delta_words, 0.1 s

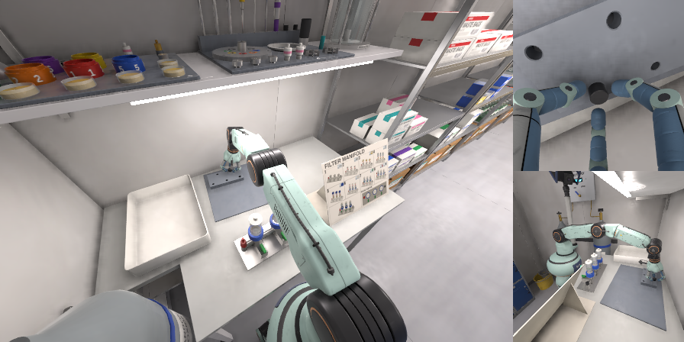R -153 675 726, -22 97 12, -87 -25 43, 33, tips 0 -24 146, 21 13 146, -22 12 147. Base. Camera 724, 0 69 72, 100 0 0

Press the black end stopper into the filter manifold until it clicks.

R down 2 tipaway 0 close 20t500510501i490494500m510494500 B500500500
